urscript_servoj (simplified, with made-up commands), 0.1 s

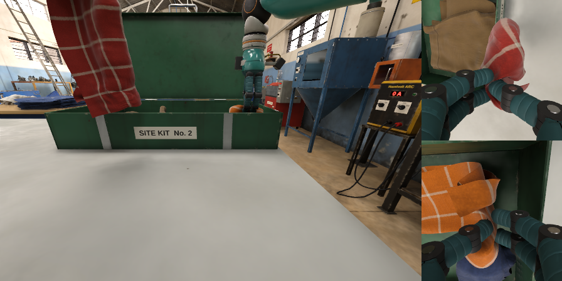R joints 116 43 -75 64 94 -92 -134, 634 -111 111, 0 1 -100, -100 0 0, 0, tips 0 -7 144, 12 8 146, -12 8 146. L joints 137 78 -67 101 -76 105 -123, 511 225 362, 30 1 -95, -95 -1 -30, 0, tips 0 6 143, 12 -6 145, -12 -7 146. Torso joints 369. Base. Head 0 20. Camera 186 0 172, 94 0 -34, 0 -100 0
right: servoj([2.0224, 0.7578, -1.3075, 1.1103, 1.6380, -1.6019, -2.3431])
right: rq_move(255)
right: set_thumb([0.000, -0.007, 0.144])
right: set_index([0.012, 0.008, 0.146])
right: set_middle([-0.012, 0.008, 0.146])
left: servoj([2.3890, 1.3539, -1.1700, 1.7558, -1.3327, 1.8342, -2.1446])
left: rq_move(255)
left: set_thumb([0.000, 0.006, 0.143])
left: set_index([0.012, -0.006, 0.145])
left: set_middle([-0.012, -0.007, 0.146])
set_torso([0.369])
set_base([0.000, 0.000, 0.0000])
set_head([-0.0012, 0.3496])

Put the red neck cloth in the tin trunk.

right: servoj([2.0128, 0.7518, -1.3056, 1.1020, 1.6532, -1.6179, -2.3469])
right: set_thumb([0.000, 0.001, 0.140])
right: set_index([0.012, 0.001, 0.143])
right: set_middle([-0.012, 0.000, 0.143])
left: set_thumb([0.000, -0.003, 0.139])
left: set_index([0.012, 0.000, 0.143])
left: set_middle([-0.012, 0.001, 0.143])
set_head([-0.0038, 0.3504])
